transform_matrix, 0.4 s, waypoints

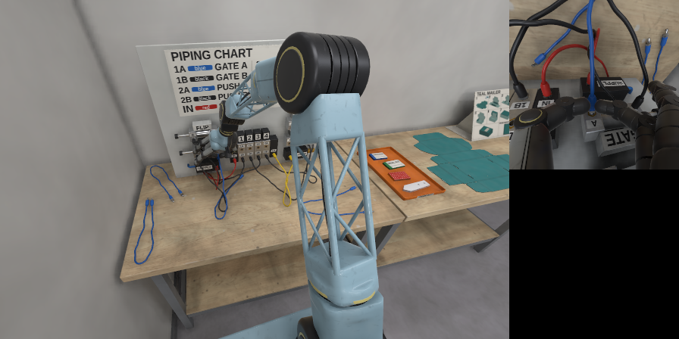R 837 121 158, 36 24 -90, -5 97 24, 5, tips 0 -18 160, 30 95 176, 0 11 160, -30 94 177. Base. Head -16 40. Camera 21 179 750, 74 -21 -64, -28 -96 0
matrix: -0.932 -0.047 0.360 0.837 0.042 0.971 0.237 0.121 -0.361 0.236 -0.902 0.158; gripper: 0.005; thumb: 0.000 -0.018 0.160; index: 0.030 0.095 0.176; middle: 0.000 0.011 0.160; ring: -0.030 0.094 0.177
base: 0.000 0.000 0.000
head: -0.281 0.698

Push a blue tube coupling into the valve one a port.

matrix: -0.935 -0.015 0.355 0.834 0.070 0.972 0.225 0.122 -0.348 0.235 -0.907 0.158; gripper: 0.000; thumb: 0.000 0.002 0.146; index: 0.030 0.094 0.176; middle: 0.000 -0.016 0.141
